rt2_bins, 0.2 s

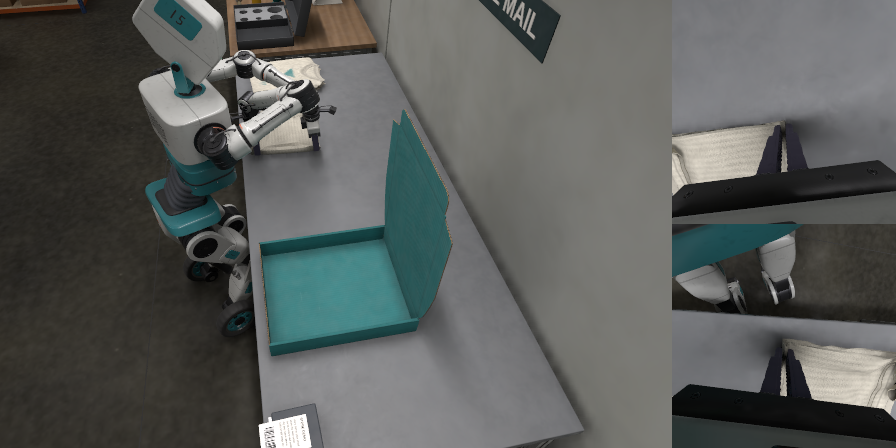R 282 26 19, 7 13 -99, 47 87 14, 8. L 495 -91 20, 15 8 -99, -46 -88 -14, 8. Base. Camera -299 -1330 1181, 39 54 -75, 81 -58 1

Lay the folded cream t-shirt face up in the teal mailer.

0 128 128 130 128 128 128 240 128 128 130 128 129 127 242 128 128 128
